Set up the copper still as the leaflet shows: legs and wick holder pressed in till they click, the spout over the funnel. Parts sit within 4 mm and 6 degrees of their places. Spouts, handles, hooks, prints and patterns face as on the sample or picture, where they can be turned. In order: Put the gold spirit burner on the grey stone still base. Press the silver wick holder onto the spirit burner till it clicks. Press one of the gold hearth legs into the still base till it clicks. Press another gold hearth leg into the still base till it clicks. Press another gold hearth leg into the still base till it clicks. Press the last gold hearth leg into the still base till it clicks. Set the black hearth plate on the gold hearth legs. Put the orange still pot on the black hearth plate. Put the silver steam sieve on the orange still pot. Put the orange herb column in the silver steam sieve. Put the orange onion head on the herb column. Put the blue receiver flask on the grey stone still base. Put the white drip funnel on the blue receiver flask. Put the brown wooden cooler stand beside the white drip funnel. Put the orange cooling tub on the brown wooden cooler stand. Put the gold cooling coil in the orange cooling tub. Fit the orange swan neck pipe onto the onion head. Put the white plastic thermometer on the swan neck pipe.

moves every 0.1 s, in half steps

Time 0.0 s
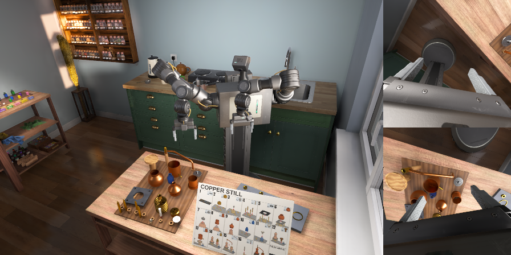C530 R474707571500600500600500504110e446612623 L561710585500600500400500496110e621624574

hold
R500496500 L500496500
R500486500e500486500 L500486500e500486500
R500472500e500470500 L500472500e500470500
R501458502e500458500 L500458500e500458500
R501446502e502452503 L501446502e502452503
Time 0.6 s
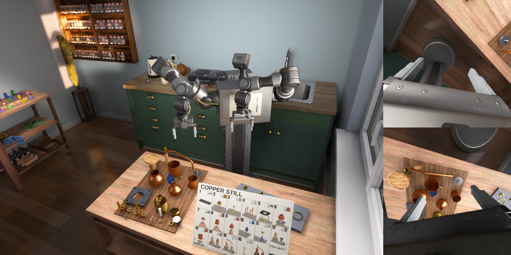C530 R474702570500600500600500504110e446607623 L561705585500600500400500496110e621619574

R501446502e501452504 L501446502e502450503
R500448500e502452503 L502448499e502450503
R500454500e500456500 L502454499e500456500
R500456500e500456500 L500456500e500456500
R500458500e499456498 L500458500e499458498
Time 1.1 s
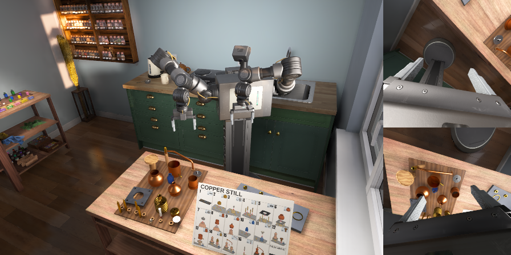C530 R474689571500600500600500504110e447596624 L562692585500600500400500496110e621607574

R500456500e500454500 L500456500e500456500
R500456500e500456500 L500456500e500456500
R501456502e500458500 L501458502e500456500
R501456502e499456498 L501458502e500456500
R500456500e499456498 L500456500e499456498
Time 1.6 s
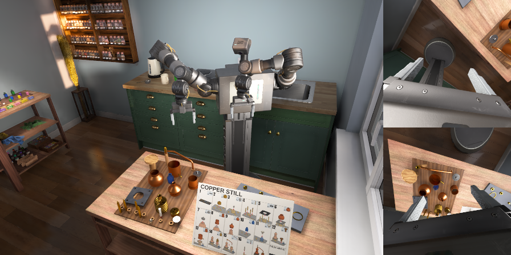C530 R474677571500600500600500504110e447584624 L562681585500600500400500496110e621596574

R500464500e498458494 L500462500e498462497
R500476500e497468492 L500474500e496470495
hold
R500498500
hold
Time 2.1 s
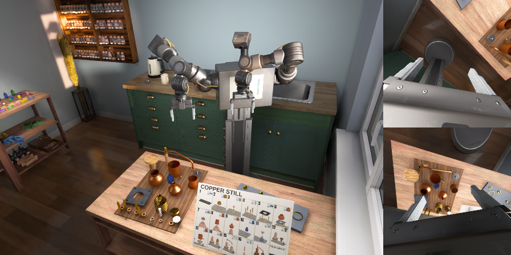C530 R474673571500600500600500504110e446578623 L561676585500600500400500496110e621590574

hold
hold
B500500499
B500500494
B500500486
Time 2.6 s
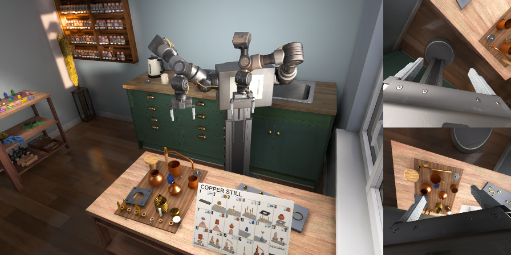C530 R474672571500600500600500503110e446578623 L561676585500600500400500496110e621590573

B500500475
B500500464
L497498502 B500500455
B500500447
R500500503 B500500440
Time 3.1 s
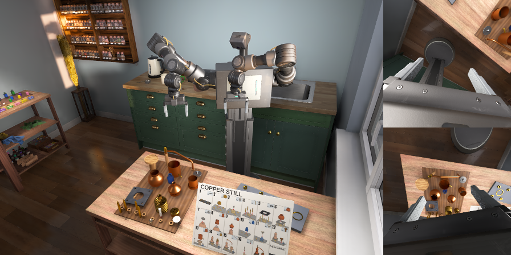C530 R462672585500600500599500490110e442578641 L551675588500600500400500510110e608590568

R500498503 B500500433
B500500427
B500500423
R500500503 L498500501 B500500419
B500500417
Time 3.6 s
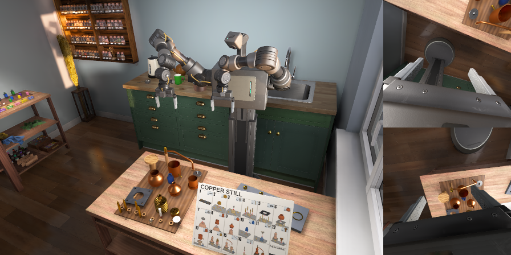C530 R446672618500600500593500464110e441578677 L531675597500600500407500536110e582590563

B500500415
B500500417
B500500418
B500500420
B500500425
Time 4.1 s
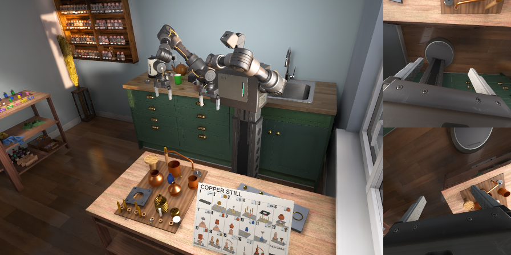C530 R438672658500600500578500438110e451578716 L513675612500600500422500562110e551590565

B500500429
B500500435
B500500443
B500500452
R500498497 L503500498 B500500460
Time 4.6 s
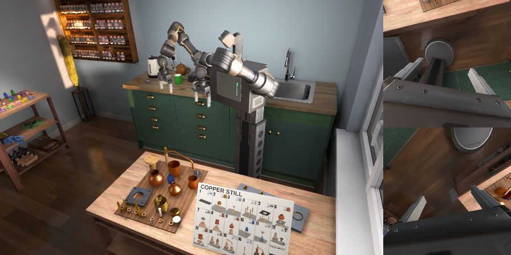C530 R440672689500600500562500422110e466578743 L503675627500600500437500578110e530590573

B500500470
R499500496 B500500481
B500500491
R501500494 B506500498
L500500497 B520500500
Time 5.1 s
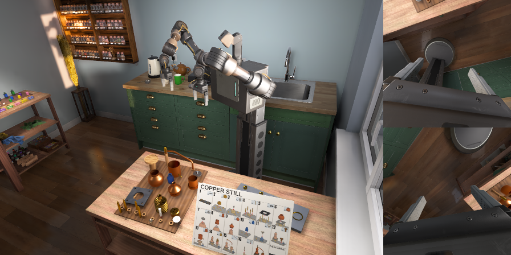C530 R442672697500600500557500418110e470578748 L501675632500600500443500582110e523590575

L498500494 B536500500
R490504493 B548500500
B551500500
B545500500
B532500500
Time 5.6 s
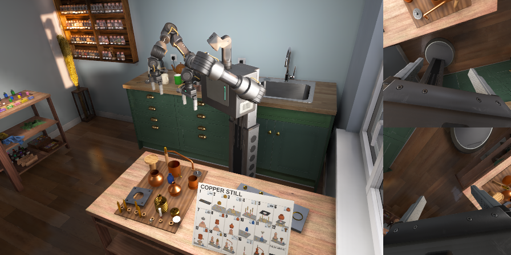C530 R422673683501600500557500418110e452578736 L481676617501600500443500582110e505590562

B514500501
B502500505
B498500513
B499500524
R494502492 B500500535
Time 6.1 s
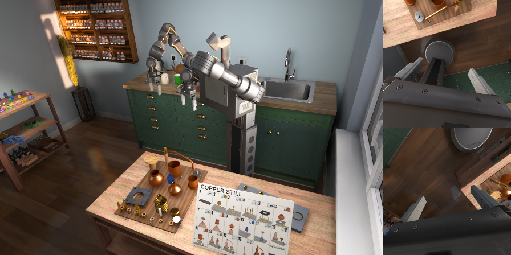C530 R421672678500600499560500420110e446578730 L482675615499600499440500580110e506590558

B501500544
B501500552
B500500559
R507496502 B500500567
L506498501 B500500573
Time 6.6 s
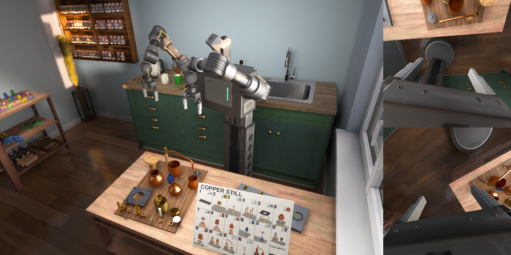C530 R416672651500600500574500433110e432578707 L489675601500600500425500567110e524590551

B500500577
R498502494 B500500580
B500500583
B500500583
B500500583
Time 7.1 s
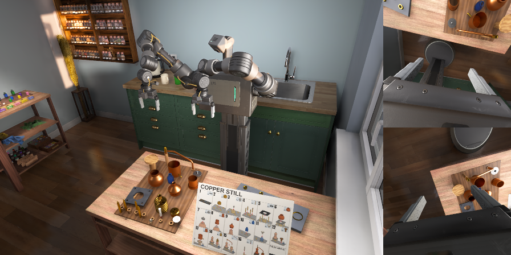C530 R421672610500600500591500458110e420578670 L506675584500600500409500542110e553590547

B500500582
B500500580
B500500575
B500500571
B500500564
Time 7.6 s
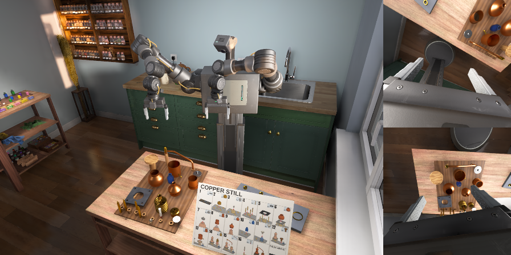C530 R437672575500600500599500485110e419578632 L525675573500600500401500515110e582590551

B500500558
R500498503 B500500549
L498500501 B500500540
R497500502 B500500530
B500500521
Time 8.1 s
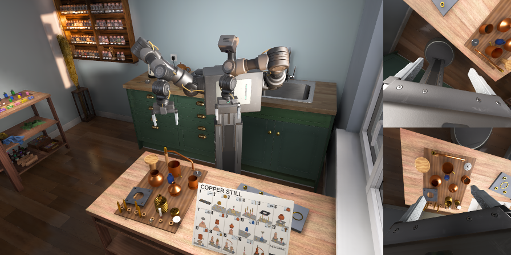C530 R451672557500600500600500502110e424578610 L539675570500600500400500498110e598590557

L498500501 B500500511
R498500504
hold
R498500501
hold
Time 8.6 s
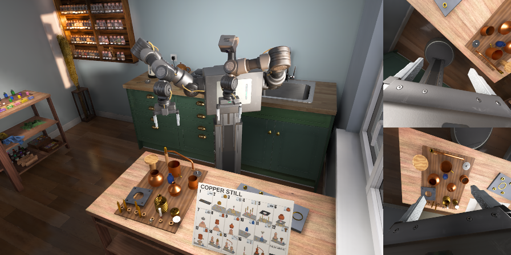C530 R452672556500600500600500504110e424578608 L540675570500600500400500496110e599590558

L500500500
hold
hold
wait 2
R496500501
R490500500498498497500
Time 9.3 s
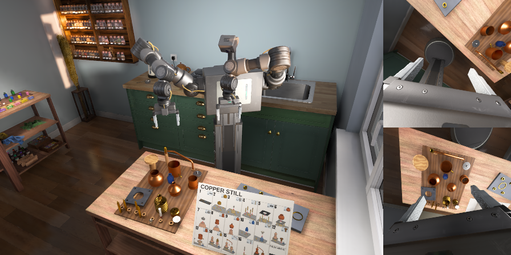C530 R452672556500600500600500503110e424578608 L540675570500600500400500496110e599590558

R481500502496496495500
R474500502494494495500
R468504504492492493500e474518535
R464506505491490492500e469524541
R459510506491488492500e461534545
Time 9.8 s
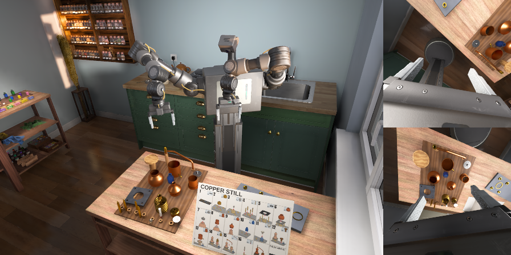C530 R445673556506600495599495510110e418583616 L540675570500600500400500496110e599590558

R458516507490486490500e458544547
R456524508489482488500e455554549
R457532510486478488500e452564549
R463540508485474486500e451572545
R470550507485468486500e452582536
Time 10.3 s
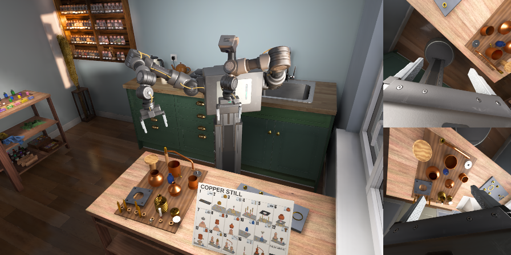C530 R435680558518597486595486527110e406598628 L540675570500600500400500496110e599590558

R481558504485464486500e455592527
R492566499483460488500e458600517
R505572494480456487500e463604508
R520576487480450487500e467608493
R534578482480444490500e475606471
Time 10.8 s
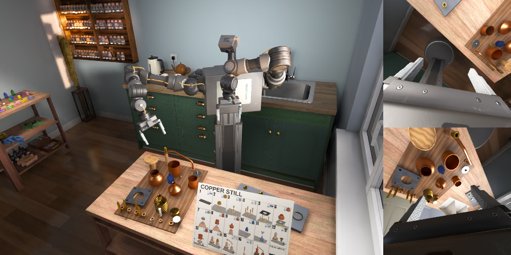C530 R434696558536591481577483562110e396623631 L540675570500600500400500496110e599590558

R546578475477438492500e481604459
R560574470474434495500e489596448
R569570465472428496500
R576562465472426499500
R578554464471424502500e512570410
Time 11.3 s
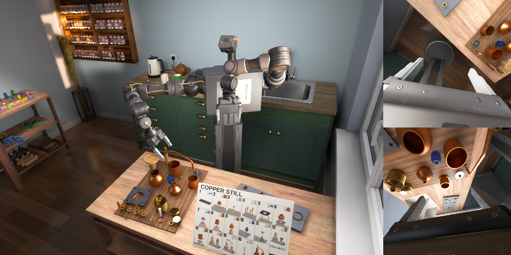C530 R448715550550586487527498596110e394647617 L540675570500600500400500496110e599590558

R577546462469420506500e521548402
R573538460469418509500e528520394
R567530462470418513500e534506399
R555522463471422515500e537492399
R545516466470422517500e540482407
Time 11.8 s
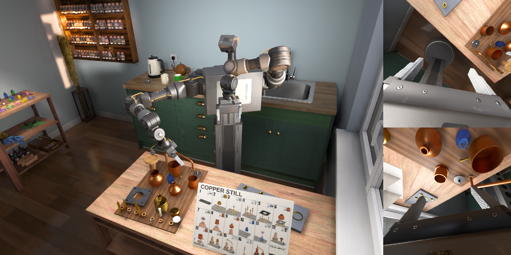C530 R466724540548588501458522588110e401653591 L540675570500600500400500496110e599590558

R532510466473424521500e544474412
R520502467476428521500e544460419
R509498466477432522500e545454431
R501492464480436523500e546448438
R492490466481440524500e543452447
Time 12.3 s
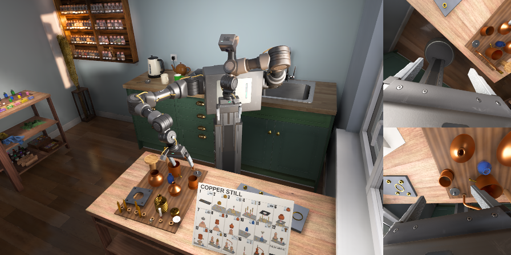C530 R470725531528596505411524540110e412643571 L540675570500600500400500496110e599589558

R485484466485448524500e540448457
R481478469487454522500e536448465
R479480473490460523500e537450469
R480480477492466519500e530458477
R482482479493472518500e527464482
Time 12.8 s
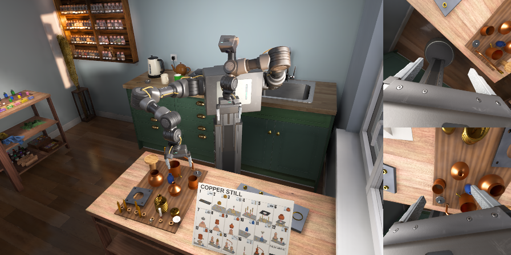C530 R466721524507600502400507500110e421631563 L540676570500600500400500496110e599590558

R485484484495480514500e520472487
R489490488497486510500e514480492
R494492492498492504500
hold
hold
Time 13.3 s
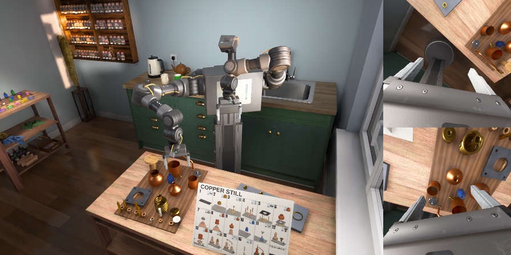C530 R463718521500600500401500489110e424626561 L540675570500600500400500496110e599590558

R499500498
R498504484498498501500
R495510466496494501460
R491520439494488499460
R487526417492484499460
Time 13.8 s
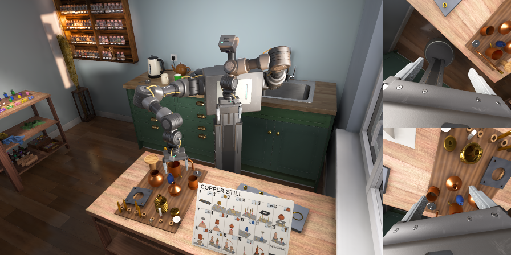C530 R462721512500600497401500483095e426628559 L540675570500600500400500496110e599590558

R484532399490482497461
R482534390488480497500
R482538390488480497500
R484542399488480497500
R489548423490484497500
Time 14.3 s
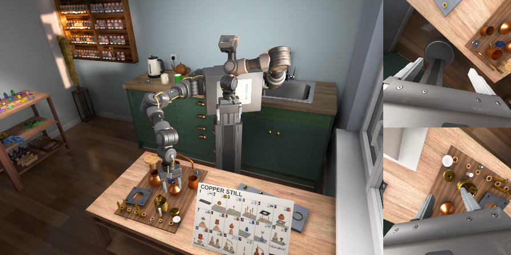C530 R457730487504599489406500467063e436635549 L540675570500600500400500496110e599590558

R493552448493490498500
R496542475
R498528491
R500512497498498501500
hold
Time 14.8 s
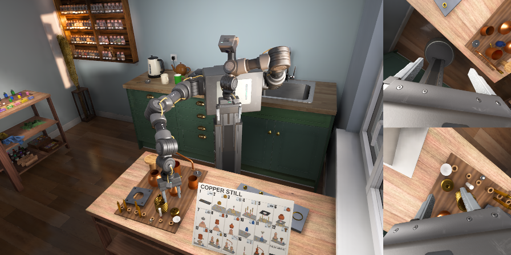C530 R456738481505599487407500463063e441642545 L540675570500600500400500496110e599590558

hold
R501500502
hold
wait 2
R500518500
R500538500
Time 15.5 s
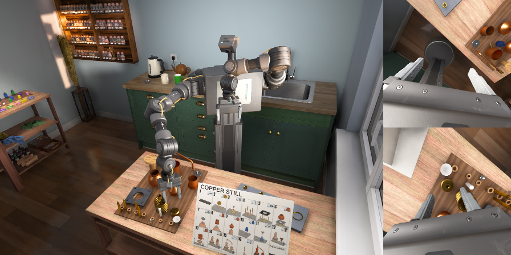C530 R457739482505599487407500463063e441643545 L540675570500600500400500496110e599590558

R500556500
R502562499
R502568499
R503568500
R501564502
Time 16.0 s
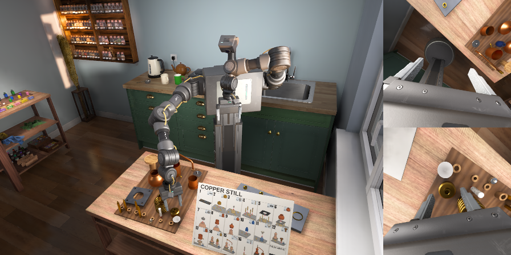C530 R457755481505599488407500463063e445654544 L540675570500600500400500496110e599590558

R501556502
R500542500
R500528500
hold
R501504502
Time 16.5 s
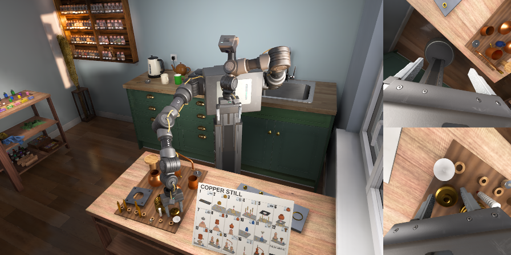C530 R457765482505599487407500463063e449662543 L540676570500600500400500496110e599590558

R500498500
R500500500500502500460
R500500500500502500460
R500500500500500500460
R500498500500500500460
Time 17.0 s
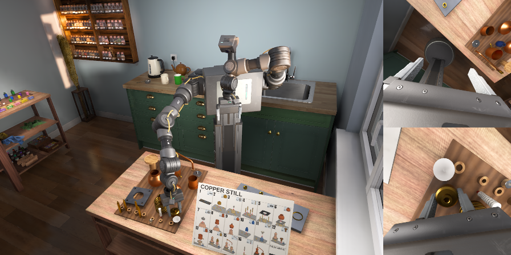C530 R457765482505599487407500464048e449662543 L540676570500600500400500496110e599590558

R500498500500500500490
R500498500500500500490
R500498500500500500490
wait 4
R503486500
R504470502
R508454507
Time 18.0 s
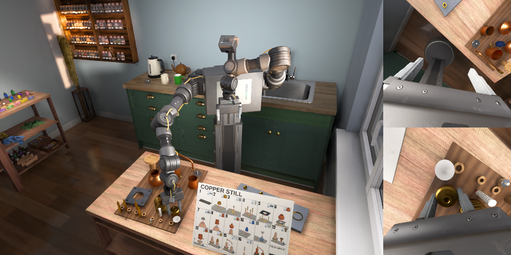C530 R457761482505599487407500464048e448660543 L540676570500600500400500496110e599590558

R518446517
R537444535
R556452551
R571470564
R580484570
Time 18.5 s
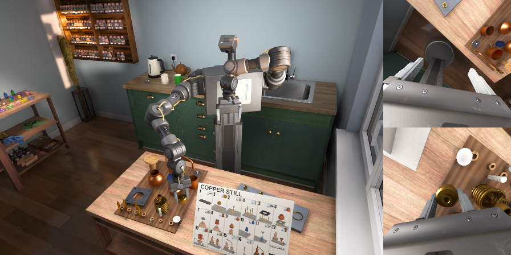C530 R470750493504599487407499464048e440650547 L540675570500600500400500496110e599590558

R587494569
R592496566
R595496563
R598494556
R601494547
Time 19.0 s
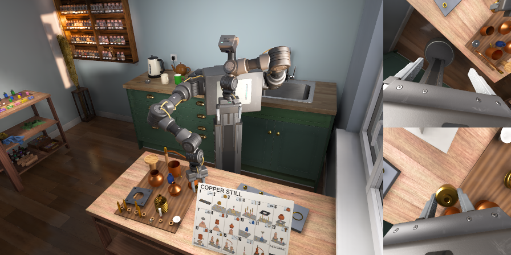C530 R493749508505599487407500464048e443649545 L540675570500600500400500496110e599590558

R606494538
R606496528
R609496518
R610496507e594502472
R610494497e599496475
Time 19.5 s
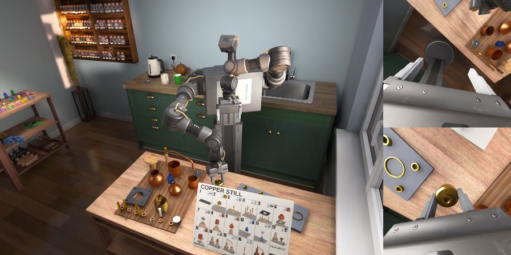C530 R520748513505599487407500464048e463651537 L540675570500600500400500496110e599590558

R612494488
R611494481
R610494477499498498500
R605496473
R598504471
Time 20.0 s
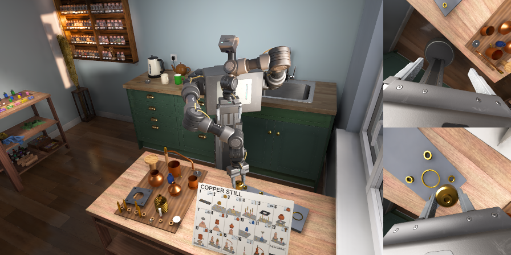C530 R548747507505599487407500463048e489652533 L540675570500600500400500496110e599590558

R589514472
R566530478
R540540487
R517536492
R505524496
